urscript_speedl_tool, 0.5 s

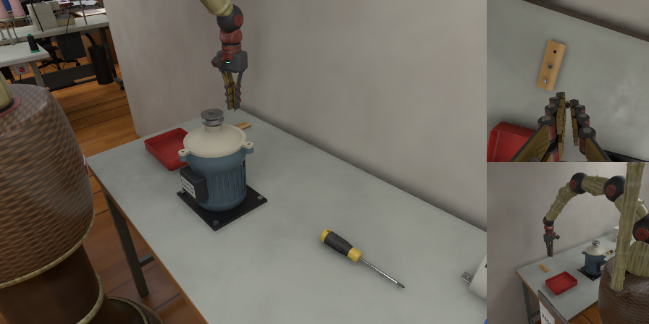R -53 485 1105, -1 100 -1, 84 0 -54, 7. Base. Camera 623, -3 55 83, 100 5 0

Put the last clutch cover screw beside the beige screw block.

speedl(in_tool([0.154, -0.053, 0.118, 0.00, 0.01, 0.59]), a=5)
rq_move(243)
set_base([0.000, 0.000, 0.000])
